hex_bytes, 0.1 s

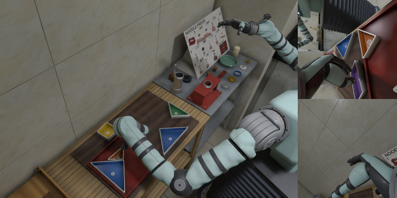R 384 583 995, -70 -6 -71, -71 0 71, 81, tips 13 -10 103, 18 89 104, 3 90 105. L -11 934 665, -26 85 47, -96 -16 -25, 17, tips 13 -25 105, 18 -54 106, 3 -54 105. Base. Camera 1015, 3 73 68, 100 -4 0

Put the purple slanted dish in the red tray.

8007FF7FB8008008000008008008008008008008008008007AA77B84A7BC7F87EFC9D800800800800800800800800800800800800
